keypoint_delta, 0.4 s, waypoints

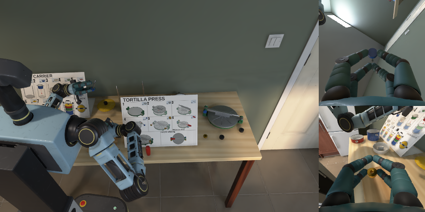R -366 933 744, -92 33 24, 25 0 97, 0, tips 19 -5 130, 19 9 131, -19 19 131, -19 -18 131. L -391 742 894, 92 -32 -25, 36 38 85, 15, tips 19 17 130, 19 -14 130, -19 -5 131, -19 4 131. Base. Camera 1080, -3 71 70, 100 4 0

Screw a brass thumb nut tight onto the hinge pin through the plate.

R500500500t500501499i500496498m500496499r500505499 L500500500494494487505505512t500475488i503539471m500538469r500462468 B494480507
